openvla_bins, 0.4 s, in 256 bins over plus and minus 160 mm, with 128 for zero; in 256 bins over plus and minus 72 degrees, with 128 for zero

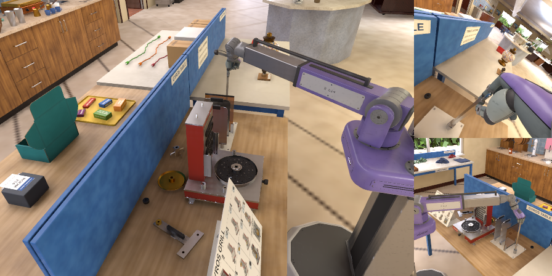R 124 -368 1636, -10 79 60, 23 -57 79, 0, tips 15 39 122, 19 61 122, 6 33 79, -8 28 69, -16 29 60. Base. Camera 1021, -1 -81 -59

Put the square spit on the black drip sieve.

132 118 116 128 128 128 0 129 128 128 128 128 128 129 128 126 128 128 127 128 129 127 128 128 128
